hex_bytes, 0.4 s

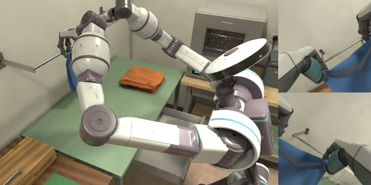R -241 502 1257, -26 96 12, -88 -29 38, 0, tips 23 50 152, 30 70 154, 5 68 153. L -333 505 1052, -26 96 12, 88 29 -39, 0, tips 21 -43 153, 29 -63 155, 5 -61 155. Base. Camera 1938, 1 57 82, 100 -1 0

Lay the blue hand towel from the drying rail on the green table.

82D76A961827841713FFF8008008008008008008008008007D497991C7DD7C4707FFF8037F4803800800800800800800800800800
